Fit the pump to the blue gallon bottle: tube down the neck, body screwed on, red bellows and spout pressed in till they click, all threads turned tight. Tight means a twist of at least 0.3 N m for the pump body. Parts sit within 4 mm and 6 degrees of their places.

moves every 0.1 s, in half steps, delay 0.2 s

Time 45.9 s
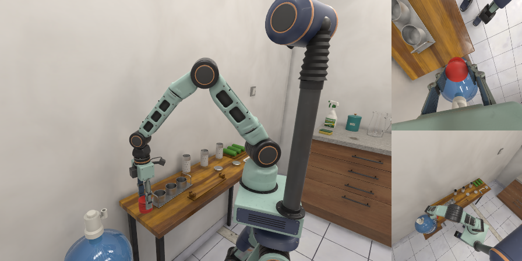C517 R438637445501600500561500421056e501508437

R418462451499494502500
R412454457499494502500
R413450466500494500500
R413450472500494503500
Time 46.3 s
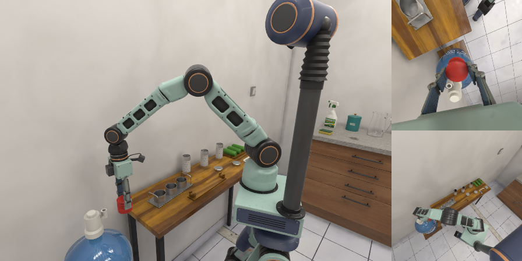C517 R419628434501600500565499424056e495514432

R421462478500496503500
R441486485
R467504492
hold
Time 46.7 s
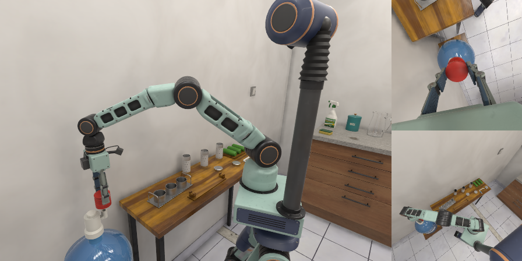C517 R403621429501600500567500426056e486524431

hold
hold
hold
R486504495
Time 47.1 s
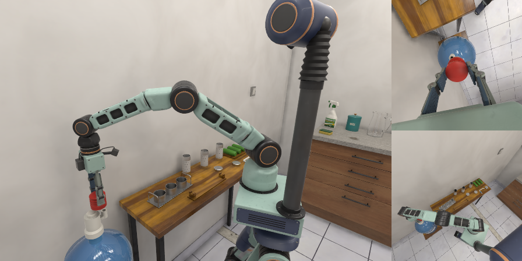C517 R402621429500600500567500425056e486525431

R474506488
R469512486
R474516488
R483518493
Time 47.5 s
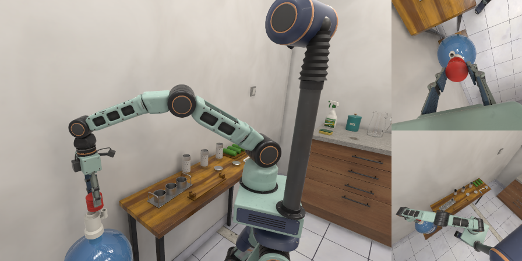C517 R398622427500600500567500425056e483529430

R494520498
R500518500
R500518500
R500516500
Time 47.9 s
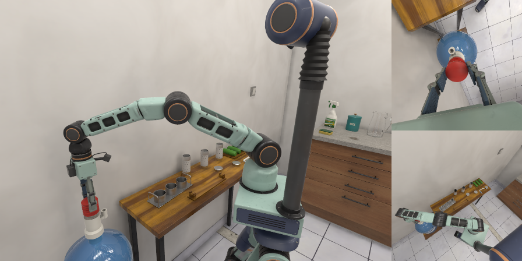C517 R395626426500600500567500425056e480534430

R500514500
R502514501
R502516501
R502522501
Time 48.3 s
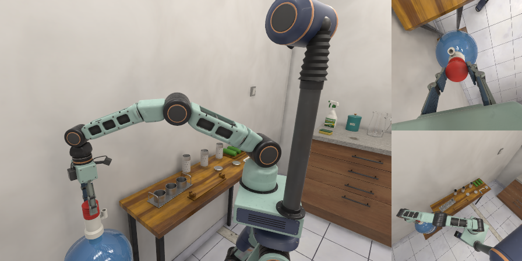C517 R395629426500600500567500425056e480535430

R503530503
R504538501
R506544502
R506548502
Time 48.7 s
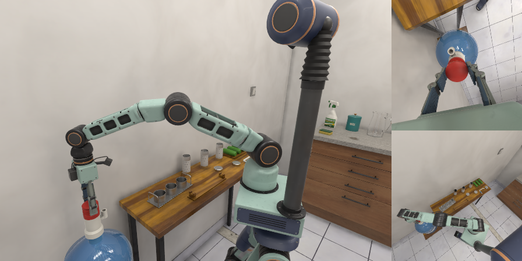C517 R395629426499600500567501426056e480535430

R506552502
R506554502
hold
hold
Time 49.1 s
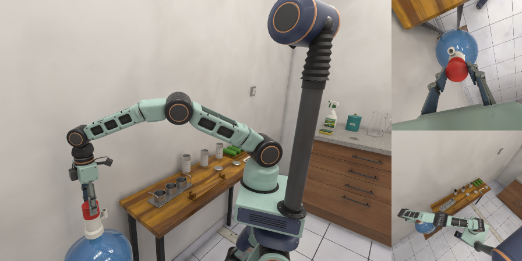C517 R395630426498600499567501426056e480535430

R506540502
R504526501
R502512501
R502500501
R500496500
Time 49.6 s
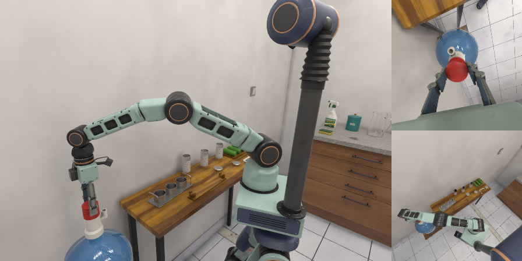C517 R395630426498600500567501426056e480534430

hold
hold
R502496501498500499520
hold
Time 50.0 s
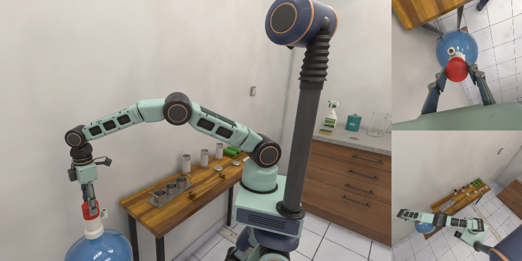C517 R395630426499600500567501426056e480535429

hold
hold
hold
hold
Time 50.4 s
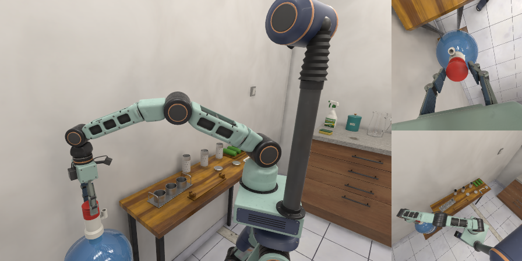C517 R395629426499600500567501426073e480535430

R500498500
R502478501
R508456509500498500500
R534452540500482500500
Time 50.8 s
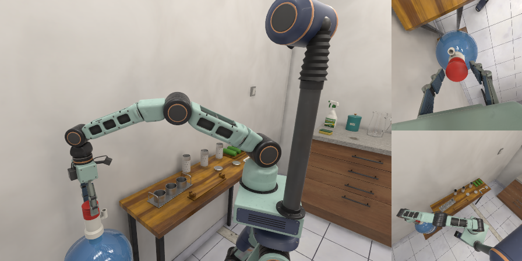C517 R395627426500600500567500426076e480534430

R563464574500466500500
R580484591500462500500
R582500591498464499500
R584510595500462497500
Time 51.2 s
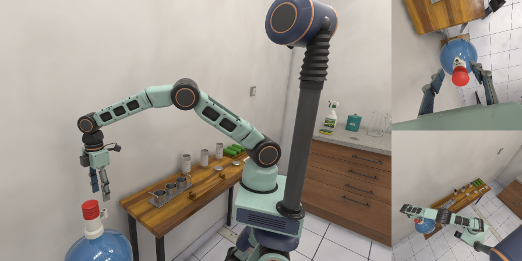C517 R404620437499600500578501438076e487523434

R581512595501460498500
R584512595501460498500
R583510594501460498500
R581510595500458497500e543470554
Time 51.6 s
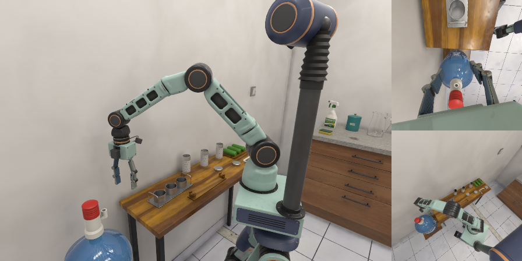C517 R425622460499600500594501466076e500508446

R583512597498456499500
R583512594500454500500
R582510591501454498500
R583510594501454498500
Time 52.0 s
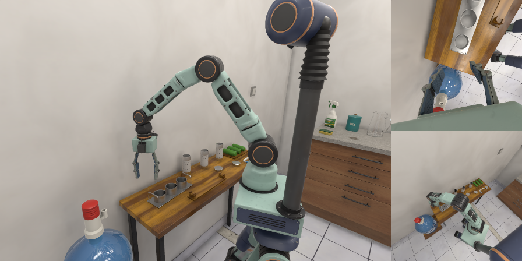C517 R440624479499600499600501494076e507503455

R581512595501454498500
R581512595501452498500
R583510594500452500500
R584510595500450500500
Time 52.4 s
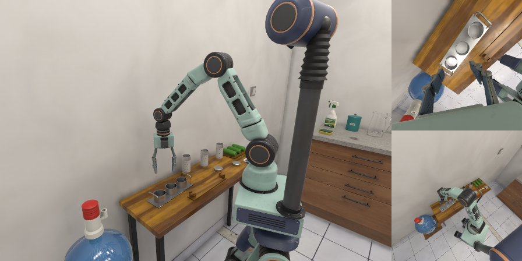C517 R458626499499600500596501529076e516500465

R584510595501450498500
R583512594501450498500
R583512594501452498500
R585512594501450498500
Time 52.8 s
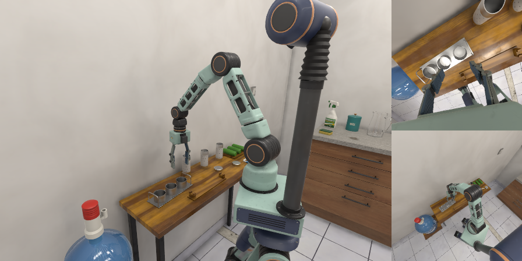C517 R478629522499600500576501565076e526500478

R586510589500450500500
R593512585500452500500
R594512580501452498500
R597514577501452498500
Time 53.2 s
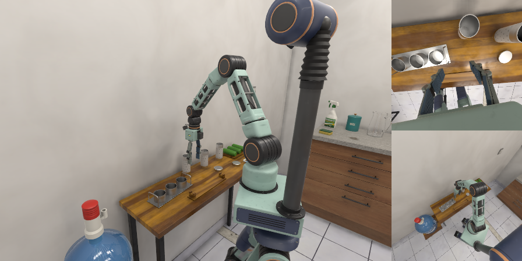C517 R495631540499600499551501586076e532502486

R599514579500452500500e558520549
R599514579500452500500e561524549
R597512577503452500500
R597514577503454500500
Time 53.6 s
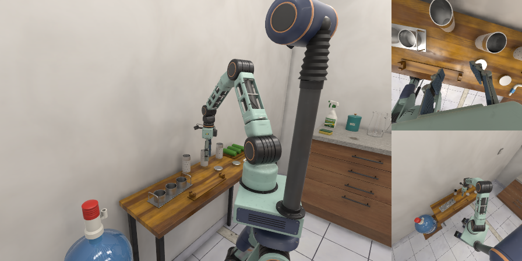C517 R519634560500600499513501599076e547507500

R597514577500456500500
R597514577500458500500
R599512579503456500500
R600512577503458500500
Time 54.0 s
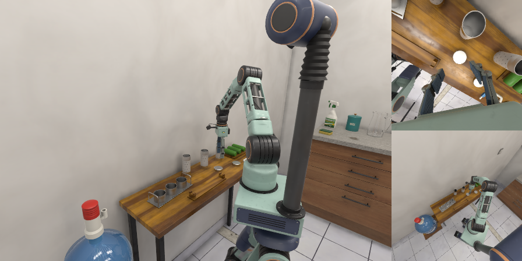C517 R537637575500600499483501599076e556513507

R600514577501460498500
R597514577500462500500
R597514577502462501500
R599516579503462500500
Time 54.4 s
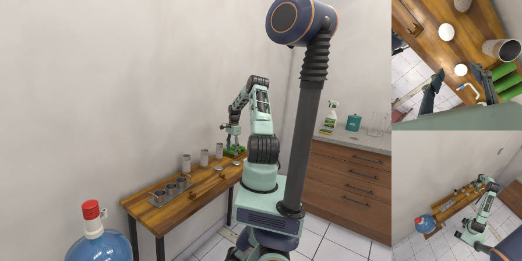C517 R559640592500600499453501589076e569524516

R594520575503466500500
R575526560503470500500
R554530542501478498500
R527520524501488498500
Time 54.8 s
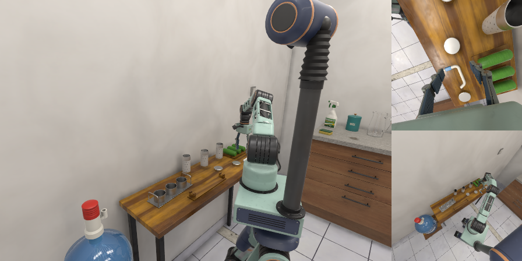C517 R579644608499600499432500573076e579543524

hold
hold
hold
hold
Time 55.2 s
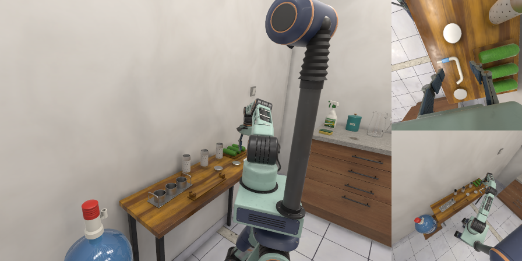C517 R584647612500600499426500567076e580555528

hold
R503524505501498498460
R506548511500498500460
R503562508500500500460
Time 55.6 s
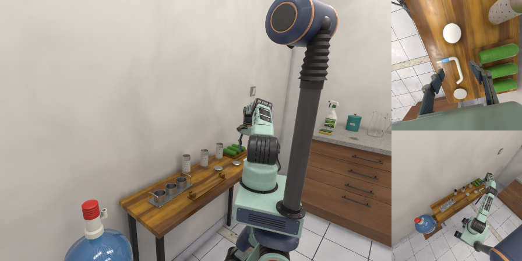C517 R584649613500600500426500567075e580555528

R500558506500500500464
R502544501
R502532501
R502520501
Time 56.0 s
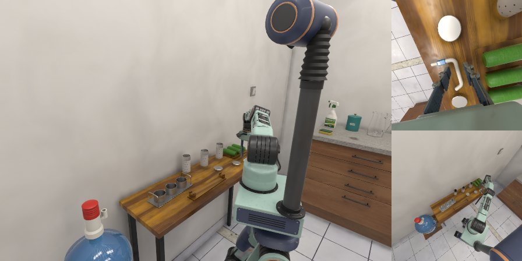C517 R585661614500600499425501566030e579566530

R500512500
R500506500
hold
hold
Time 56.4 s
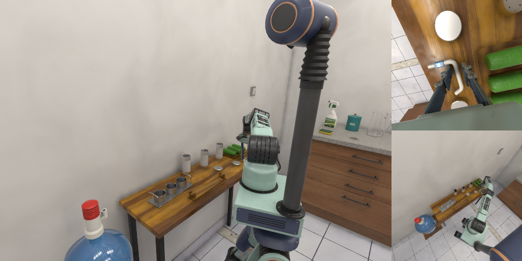C517 R585664614500600499425500567030e579568530

hold
R500498500500500500470
hold
hold
hold
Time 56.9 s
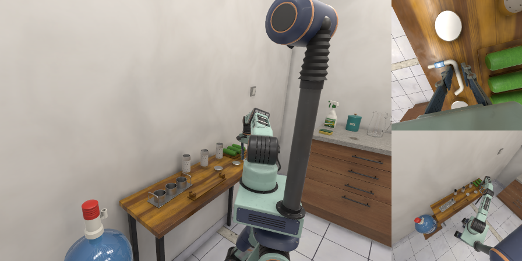C517 R585664614500600499425500567018e579568530

hold
hold
R500488500
R500466500
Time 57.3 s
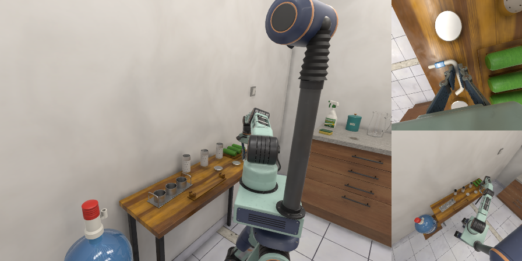C517 R585664614500600499425500567011e579568530

R500430500
R495400496
R479386487
R453394472
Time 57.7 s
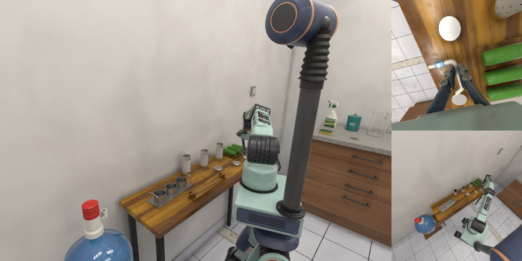C517 R585650614500600500425500567011e579558529

R428416458500500500500
R410442445
R403460438e475416459
R398466437
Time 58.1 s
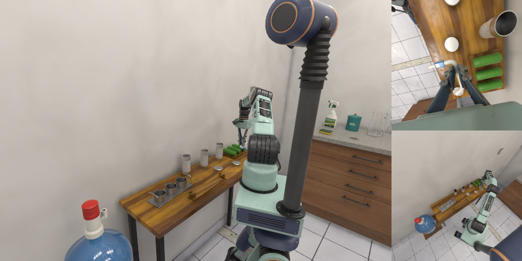C517 R571632605500600501425500567011e575535521

R397466436
R395464437
R397466436
R398468437
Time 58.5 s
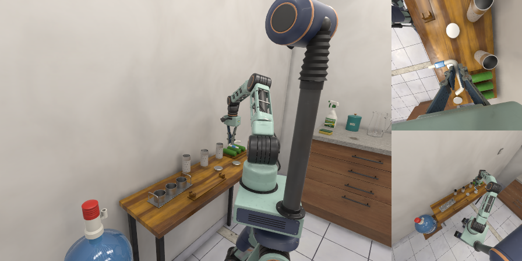C517 R548624591500600501426500567011e568519512

R397466436
R398466437
R400466438500504503500
R397466439503510505500
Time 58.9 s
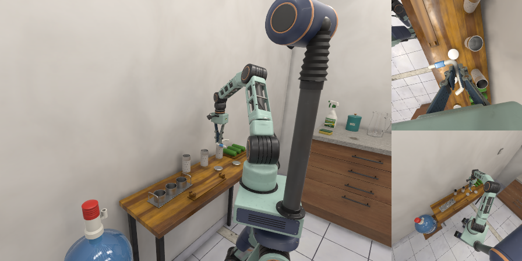C517 R529618579500600501426500567011e561512505

R397466439508520509500
R397466439515530513500
R398464437518536516500
R398464437522540517500
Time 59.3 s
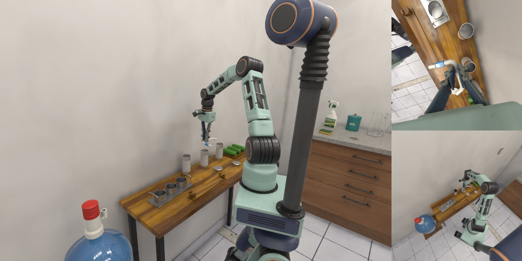C517 R507610565496600506434493574011e553504495

R398468437526542515500
R402472433528542514500
R410480426529538512500
R424492423529534509500
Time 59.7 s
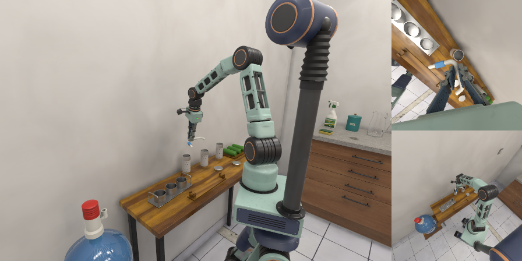C517 R482602549489595529464469588011e544493473

R431502415529532509500
R438508410529526507500
R440512407530522505500
R436514401534516506500e439512478
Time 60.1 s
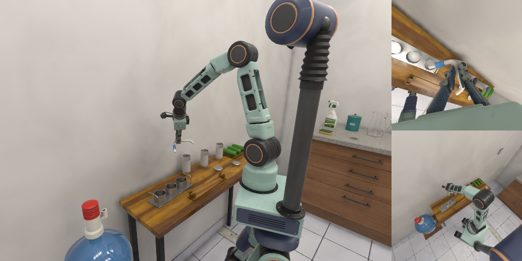C517 R469602533491587549484450585011e538491463

R435512398536510505500e428522482
R434514394536504505500
R432514395536496505500
R434514397536488505500
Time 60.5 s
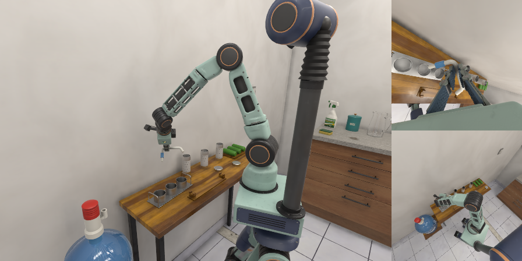C517 R455605511495571570494430571011e526494457

R434514394534482506500
R434514394533476508500
R435514392533470508500
R434514394532466509500
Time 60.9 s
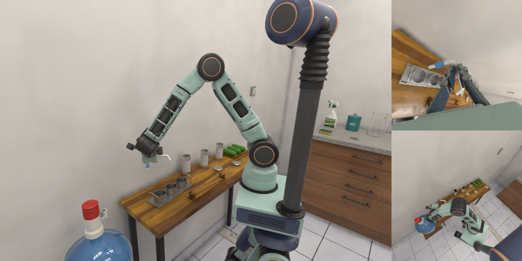C517 R441608488484550585491413549011e507503448

R434514394530462511500
R434514394529458512500e455558436
R435514395525458514500e462558440
R434520394524456515500e466562438
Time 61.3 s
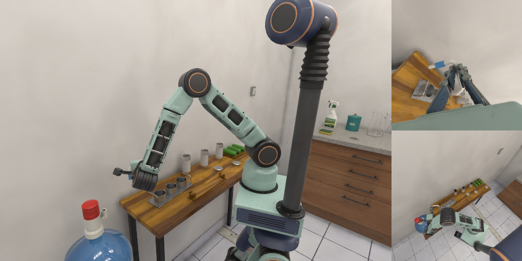C517 R427611464459527587489404524011e494515433

R438524398522456517500
R452532421518462516500
R468534448512472511500
R483524477506484505500
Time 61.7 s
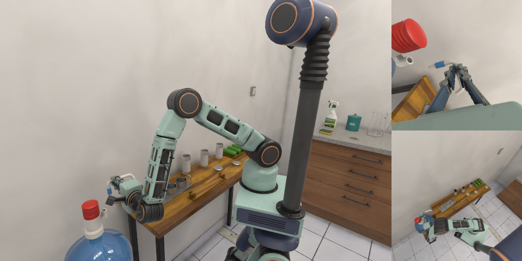C517 R412616440429504570498400503011e485532417

hold
hold
hold
hold
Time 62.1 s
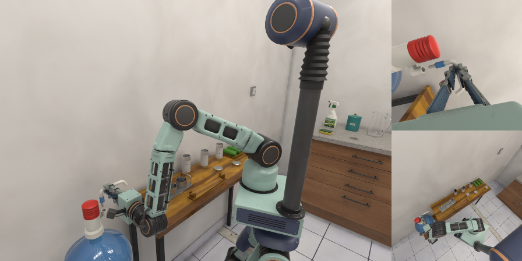C517 R410619437424500565500400500011e483536415

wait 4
R503508500
R506514500499500502500
R504516498
R501514498
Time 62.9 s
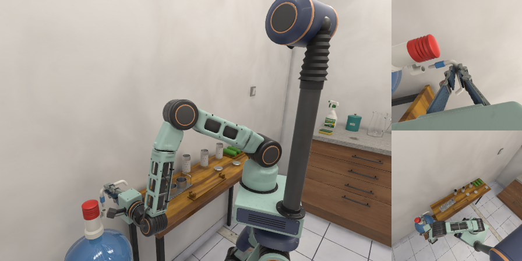C517 R411620437424501565500400501011e483537415

R500514500
R500514500
R500518500
R500520500
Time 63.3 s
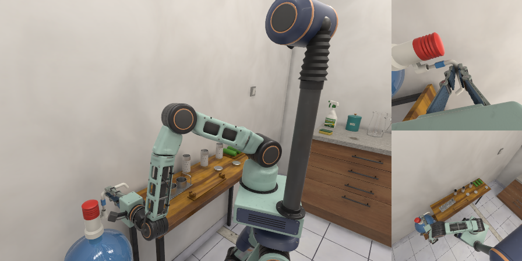C517 R411623437424500565500400501011e481540414

R500520500500500500500
R502520501
R502516501
R503514500
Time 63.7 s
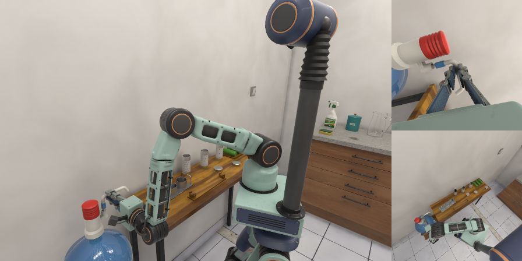C517 R411627437424500565501400501011e480543413

R503522500
R504526498
R504530498
R504536498
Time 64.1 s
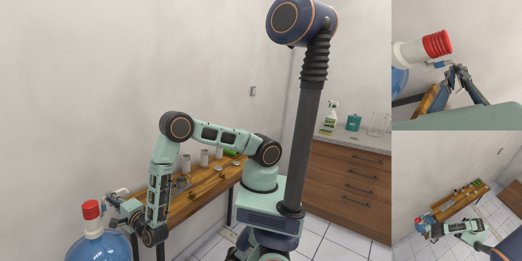C517 R411629437424498565503400500011e479546412

R505540497
R505544497
hold
hold
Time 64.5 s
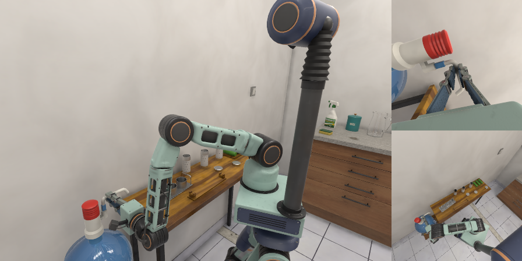C517 R411629437424495565506400498011e479549411

R504532498
R504520498
R503508500
R500498500
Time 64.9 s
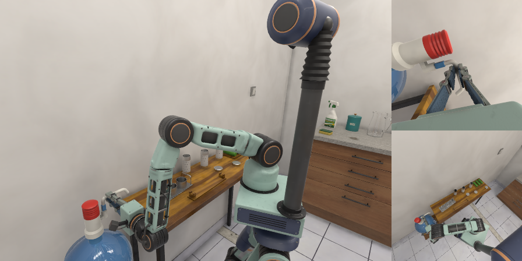C517 R411629437424495565506400498011e479549411

R500496500
hold
hold
R502496501500500500533
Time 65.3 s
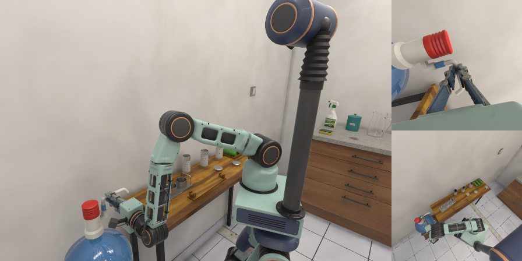C517 R411629437424500565501400501011e480544412

hold
hold
hold
hold
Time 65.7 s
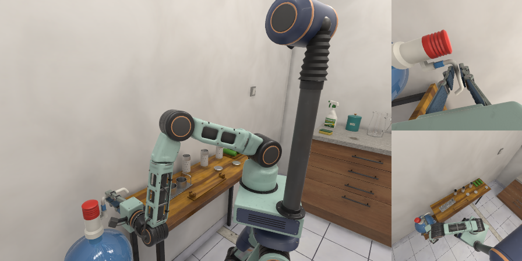C517 R411628437424500565501400501030e480544412

hold
R505502494e497502503
R516502485
R532500472
